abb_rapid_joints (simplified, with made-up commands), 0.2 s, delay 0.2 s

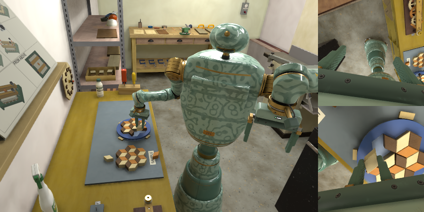R joints -41 3 49 136 81 -130 10, 76 -436 96, 1 1 -100, 11 -99 -1, 29. L joints 129 32 -109 80 161 -120 86, 480 200 503, 0 0 -100, 0 -100 0, 110. Torso joints 481. Base. Camera 1087 69 935, -80 -30 -52, -37 93 4
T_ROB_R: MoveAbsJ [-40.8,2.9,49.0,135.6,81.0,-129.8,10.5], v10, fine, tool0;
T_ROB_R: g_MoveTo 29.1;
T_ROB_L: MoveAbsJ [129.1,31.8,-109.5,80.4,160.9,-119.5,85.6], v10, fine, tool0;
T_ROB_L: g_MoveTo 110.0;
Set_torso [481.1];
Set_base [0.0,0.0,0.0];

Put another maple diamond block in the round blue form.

T_ROB_R: MoveAbsJ [-42.8,-3.7,51.0,135.6,75.1,-123.7,5.9], v150, fine, tool0;
T_ROB_R: g_MoveTo 21.2;
T_ROB_L: MoveAbsJ [129.0,31.9,-109.5,80.5,160.8,-119.4,85.6], v10, fine, tool0;
Set_base [0.1,0.0,0.0];
